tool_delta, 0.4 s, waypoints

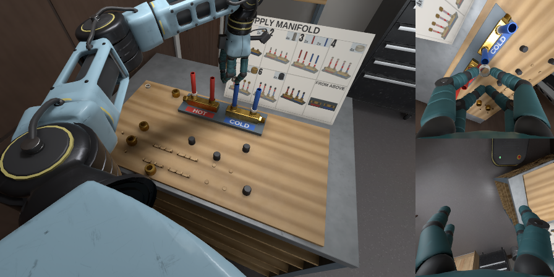R 503 204 -12, 0 100 0, -72 0 69, 112, tips 19 -66 131, 19 66 131, -19 66 131, -19 -66 131. L 65 368 508, -8 100 -3, 25 0 -97, 17, tips 18 16 131, 19 -17 131, -19 -5 131, -19 8 131. Base. Head 44 53. Camera 564, 0 80 60, 100 0 0

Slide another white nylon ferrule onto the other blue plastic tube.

R500500500500500500500t500500500i500500500m500500500r500500500 L509500505500500500485t500497499i500504499m500504498r500496499 B500500500
